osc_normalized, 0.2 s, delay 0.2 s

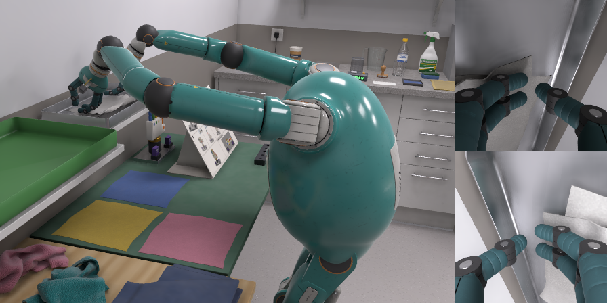R 748 -72 365, 59 18 -79, -81 11 -58, 8, tips 0 -13 145, 12 12 147, -12 12 147. L 724 124 363, 59 -15 -79, 81 13 58, 8, tips 0 13 146, 12 -12 146, -12 -11 146. Base. Camera -131 1350 776, 27 -89 -36, -95 -31 3

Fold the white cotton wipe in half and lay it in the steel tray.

[0.000, 0.000, -0.002, 0.000, 0.000, 0.000, 0.87, 0.000, 0.000, 0.000, 0.000, 0.000, 0.000, 0.000, 0.000, 0.000, 0.000, -0.001, -0.009, 0.000, 0.000, 0.000, 0.88, 0.000, 0.000, 0.000, 0.000, 0.000, 0.000, 0.000, 0.000, 0.000, 0.000, 0.000, 0.000]
